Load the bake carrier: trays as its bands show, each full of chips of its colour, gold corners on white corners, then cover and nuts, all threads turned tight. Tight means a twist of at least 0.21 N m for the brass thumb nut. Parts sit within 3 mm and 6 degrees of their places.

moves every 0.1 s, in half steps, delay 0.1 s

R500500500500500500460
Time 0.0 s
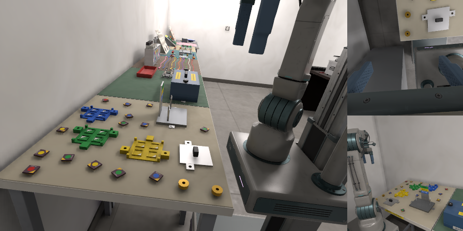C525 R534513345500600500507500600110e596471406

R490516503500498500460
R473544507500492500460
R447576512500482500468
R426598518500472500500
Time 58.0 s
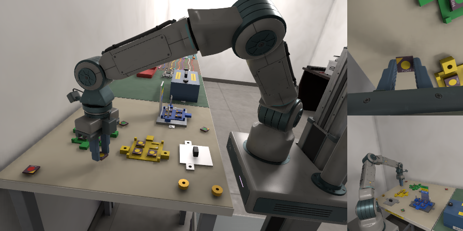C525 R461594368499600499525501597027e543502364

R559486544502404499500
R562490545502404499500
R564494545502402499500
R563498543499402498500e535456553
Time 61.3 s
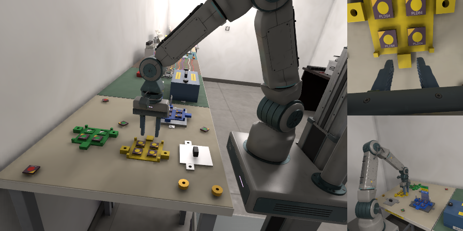C525 R488597403500600500400500507038e555482394

R502528499e483512490
R502530499
R500516500500500500477
R500506500
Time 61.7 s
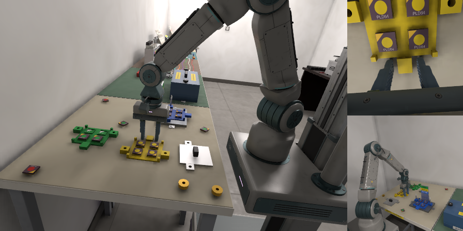C525 R489602403500600500400500507024e552484392

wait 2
R500500500
R500486500
R506472498500502500500
R534460497498516501500
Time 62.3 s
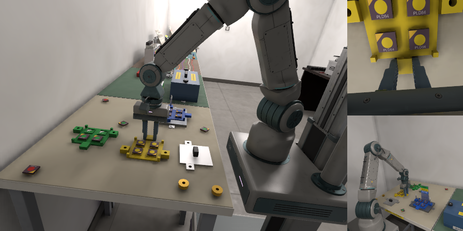C525 R489600403500600500400500508023e554483393

R568460498498530501500
R591458507500548500500
R597458515499558498500
R597456528499564498500
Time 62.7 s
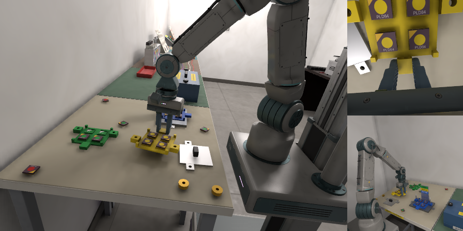C525 R504592404499600500407499536023e571475398

R591456540499566498500
R583456554499566498500
R574458567499566498500
R564462582500566500500
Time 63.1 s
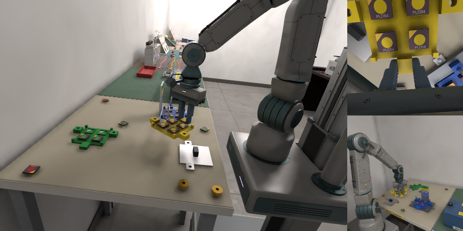C525 R519584413500600500428500569023e587472408

R552468592500566500500
R533476601500566500500
R518484607499566498500
R503496611501566498500
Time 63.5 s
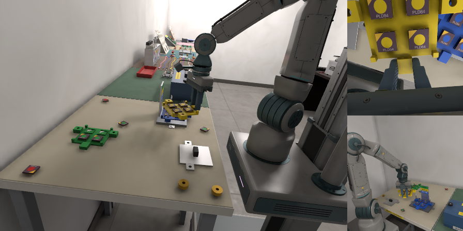C525 R529578434500600499472501596023e601472416

R491508606502562499500
R482516588502546501500
R480516565502528501500
R487510537502512499500
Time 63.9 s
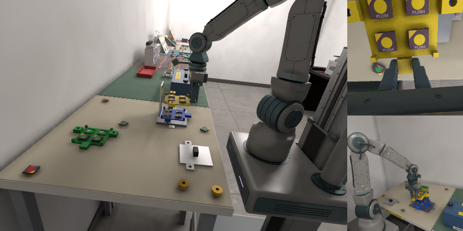C525 R526580452500600500505500600023e587472412

hold
hold
R500498500501500502500
hold
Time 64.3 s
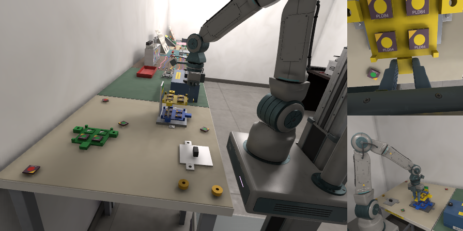C525 R525581454500600500506500600023e584472411

R498500501
R499504498
R499508498
R499512498
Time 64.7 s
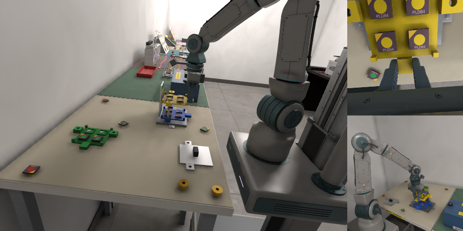C525 R525582454500600500506500600023e583472411

R500514500
R500516500
R500512500501500502500
R500506500
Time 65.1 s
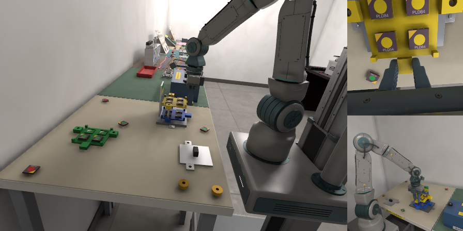C525 R525585453500600500506500600023e581472411

hold
hold
R500502500
R501506502
R501508502e483502492
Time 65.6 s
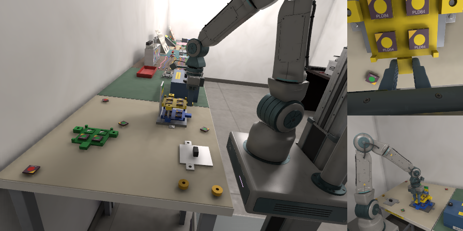C525 R525585454499600500506500600023e580473411

R500508500e483502490
R499506498e488502495
Re496502501
R500500500500500500500
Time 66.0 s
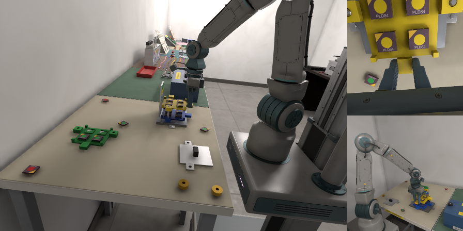C525 R525587454499600500506500600023e578473409

hold
hold
R500514500
R500528500
R500536500
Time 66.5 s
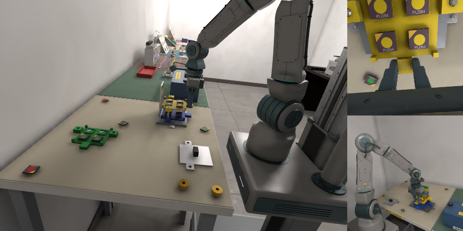C525 R525589454500600500506500600023e575474409

R500534500
R501524502
R500514500500500500511
hold
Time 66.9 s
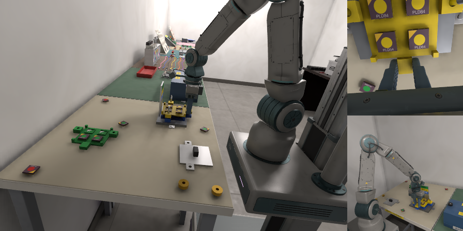C525 R525595454500600500506500600023e569475408

hold
R500500500
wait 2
R500482500
R505464495499504498504
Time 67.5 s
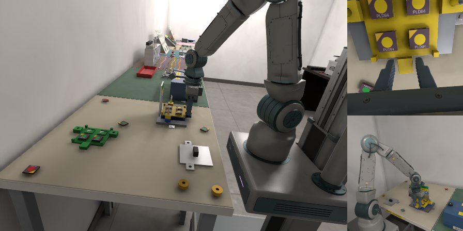C525 R525595454500600500506500600034e570475408

R524454465498524492500
R545462430495546483500
R561492403491564475500
R568526397488572472500
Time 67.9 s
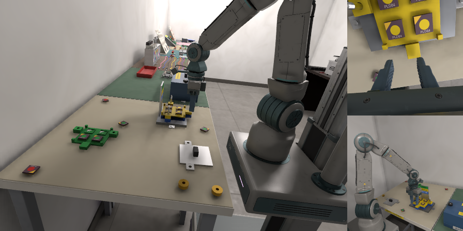C525 R531587445507600498526500596038e585472410

R555548413489564476500
R537550438491546482500
R519532470494524491500
R508514490
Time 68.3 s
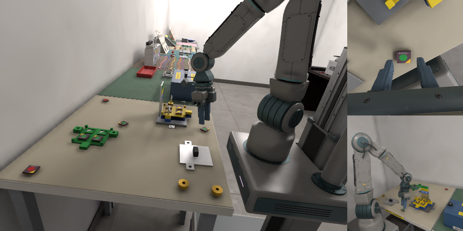C525 R541595430518598487559500581038e581472408

R502500499498502501500
hold
R498500501
R500508500
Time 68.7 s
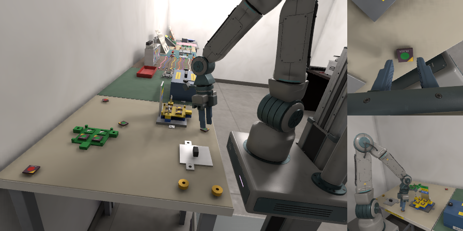C525 R541597429519597485563500578038e579473407

R501518502
R501524502
R501518502
R500510500500500500485
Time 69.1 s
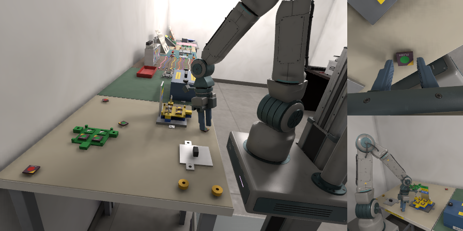C525 R542600429519597485563500578038e573474405

hold
hold
hold
R498494501500500500496
R498478501
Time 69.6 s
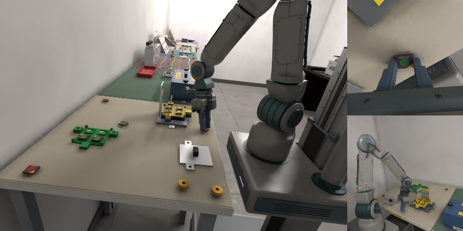C525 R542601429519597485563500578027e573474405

R478466496500488500500
R441464487500468500500
R401470479500444500500
R382476476500426500500
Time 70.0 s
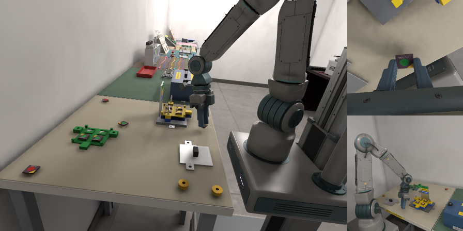C525 R537595428520597487555500583027e576473405

R376480477500414500500e425530452
R373486476500410500500e424534454
R369492475500408500500e428538461
R369496475499408502500e430538471
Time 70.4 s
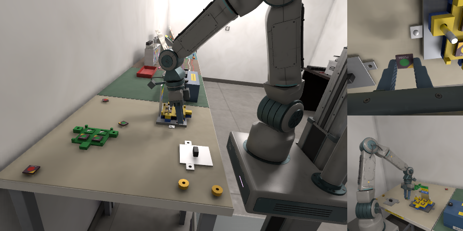C525 R509591422525597502494500600027e557481394

R370498477499410502500e434540476
R370500477499410502500e435540480
R367504476501408502500
R365506476501408502500
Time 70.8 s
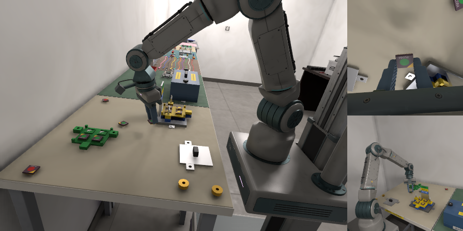C525 R487590417520597513443501582027e547487390

R365510476501410502500
R368516478501410502500
R380520478499424502500
R404520482499446502500
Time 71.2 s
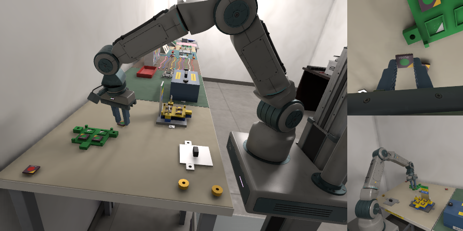C525 R457593410507597523403501525027e531500390

R437516490501472502500
R470508496501488502500
hold
hold
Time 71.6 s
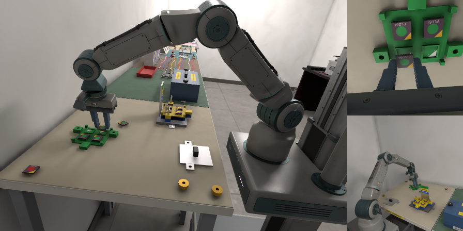C525 R446596408502597524400500507027e526505390

hold
R502512499
R502522499
R501524498
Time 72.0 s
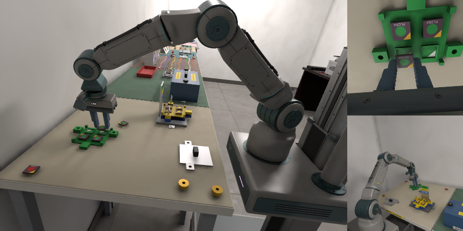C525 R446597408501597524400500507027e526505390

R502516499500502500510
R502508499500502500505
hold
hold
